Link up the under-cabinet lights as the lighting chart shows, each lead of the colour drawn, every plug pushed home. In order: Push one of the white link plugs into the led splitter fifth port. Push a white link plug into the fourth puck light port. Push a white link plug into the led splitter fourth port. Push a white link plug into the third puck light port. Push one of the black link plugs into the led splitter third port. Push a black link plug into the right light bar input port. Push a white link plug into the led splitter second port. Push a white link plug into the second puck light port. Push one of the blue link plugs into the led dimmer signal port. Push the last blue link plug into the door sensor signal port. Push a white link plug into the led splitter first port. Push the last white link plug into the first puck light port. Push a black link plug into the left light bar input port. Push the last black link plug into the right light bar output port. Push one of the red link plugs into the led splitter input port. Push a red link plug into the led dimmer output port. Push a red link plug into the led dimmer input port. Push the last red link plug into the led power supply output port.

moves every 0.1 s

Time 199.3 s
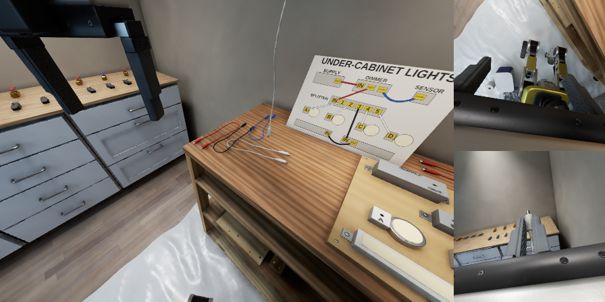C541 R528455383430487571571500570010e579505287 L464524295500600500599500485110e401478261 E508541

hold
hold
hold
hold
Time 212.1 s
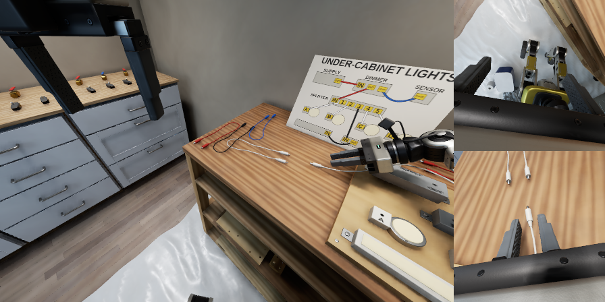C541 R588589339427558537545500589026e625548247 L464524295500600500599500485110e401478261 E508541

hold
hold
R501500500500500500500
hold
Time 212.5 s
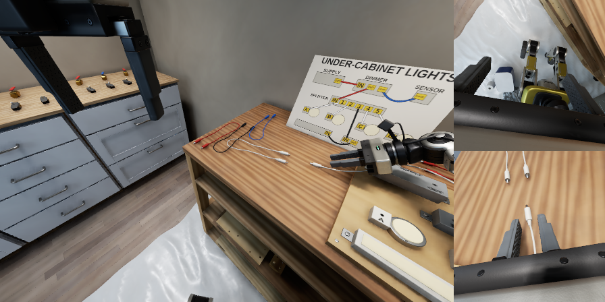C541 R588590339428558538546500589026e625548247 L464524295500600500599500485110e401478261 E508541

R500500500
R499501500
R496502501
R492504502500499500500
R487507505
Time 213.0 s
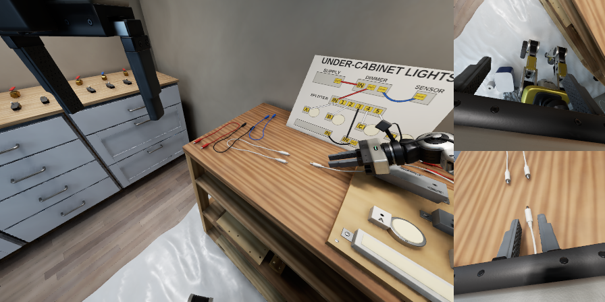C541 R587591339427558537545500589026e624548248 L464524295500600500599500485110e401478261 E508541

R484510506500499501500
R486511505
R491511504
R496509502
